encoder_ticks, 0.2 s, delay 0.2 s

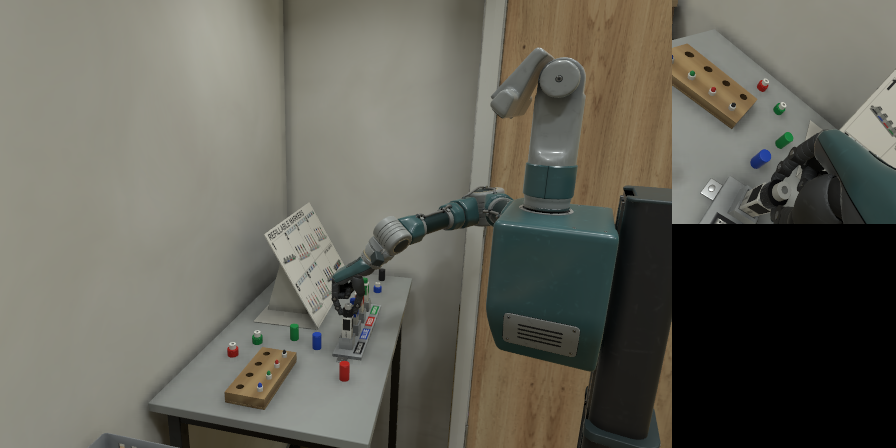R joints 78 64 -90 126 48 -62 58, 485 -149 111, 0 0 -100, 97 25 0, 9, tips 9 29 125, 23 60 126, 7 45 70, -10 42 62, -21 41 56. Torso joints 678. Base. Camera 1 799 617, 46 -85 -26, -88 -48 1
2937,2776,1021,3487,2600,1348,2707,9,9,29,125,23,60,126,7,45,70,-10,42,62,-21,41,56,678,0,0,2048

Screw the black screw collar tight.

2937,2775,1020,3488,2600,1346,2708,0,18,27,125,16,63,126,7,45,69,-10,42,61,-21,41,55,678,0,0,2048
